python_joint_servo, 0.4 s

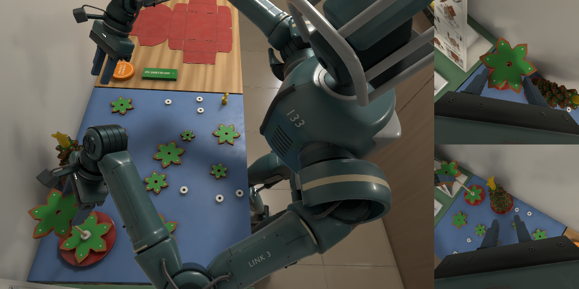R joints 111 40 -97 88 -77 62 4, 585 -122 305, 42 40 -81, 70 -71 1, 33. L joints 81 32 -69 93 -133 103 78, 591 200 223, 50 28 -82, 49 -87 0, 72. Torso joints 368. Base. Camera 308 422 829, -5 -55 -84, -100 -1 6
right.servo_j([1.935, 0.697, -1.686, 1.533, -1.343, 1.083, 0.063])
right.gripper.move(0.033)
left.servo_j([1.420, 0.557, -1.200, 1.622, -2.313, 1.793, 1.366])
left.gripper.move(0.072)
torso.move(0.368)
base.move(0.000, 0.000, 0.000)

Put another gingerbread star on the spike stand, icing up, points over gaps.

left.servo_j([1.402, 0.558, -1.209, 1.619, -2.327, 1.774, 1.371])
left.gripper.move(0.063)
